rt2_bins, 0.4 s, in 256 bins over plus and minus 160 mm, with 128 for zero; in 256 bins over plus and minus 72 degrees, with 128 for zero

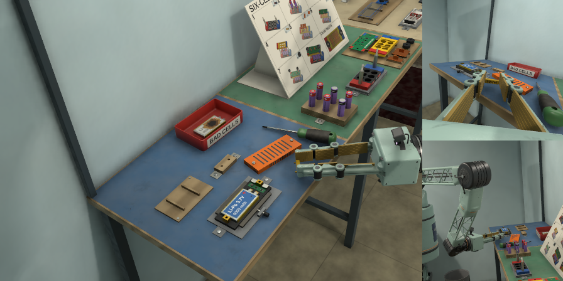R 540 -124 38, 82 57 -8, 57 -82 0, 40. Base. Camera 186 601 771, 52 -58 -63, -78 -61 -8

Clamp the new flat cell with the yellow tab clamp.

0 129 128 132 128 130 128 211 128 128 128
